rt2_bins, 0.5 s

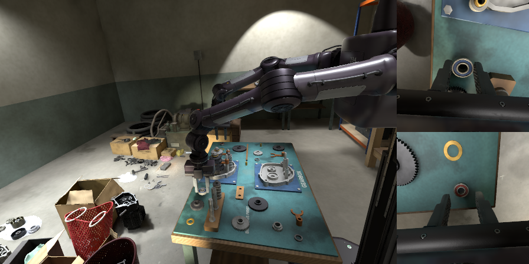R 627 -305 47, 0 0 -100, 100 1 0, 39. L 637 156 21, 0 1 -100, -100 -8 0, 34. Base. Camera 439 776 508, 27 -90 -35, -96 -25 -10

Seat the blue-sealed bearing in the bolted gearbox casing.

0 128 128 128 128 128 128 164 70 104 152 128 129 124 197 128 128 128
